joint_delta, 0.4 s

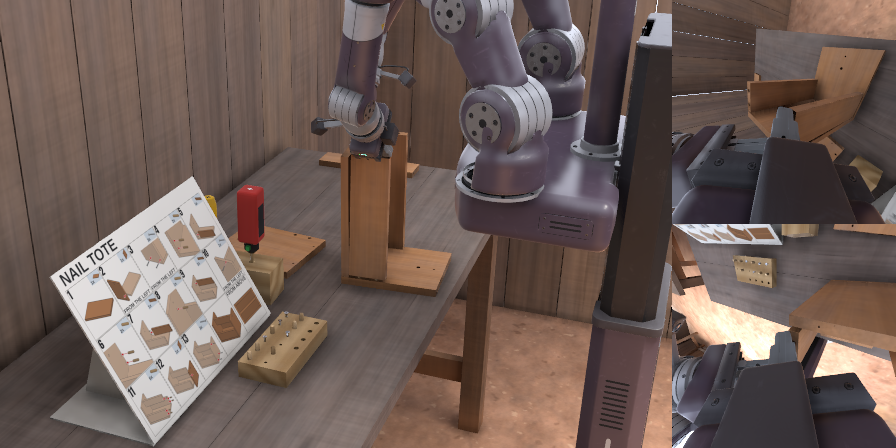R joints 2 16 38 98 42 47 -51, 380 -90 1056, -12 50 -86, 21 -83 -51, 0. L joints -23 27 26 117 104 48 103, 332 -98 1055, 0 -78 -63, 1 63 -78, 0. Torso joints 823. Base. Camera -186 1461 1663, 33 -84 -42, -93 -37 0

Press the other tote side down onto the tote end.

R497504512505504480492500 L485505508498518483494500 T498 B500500500
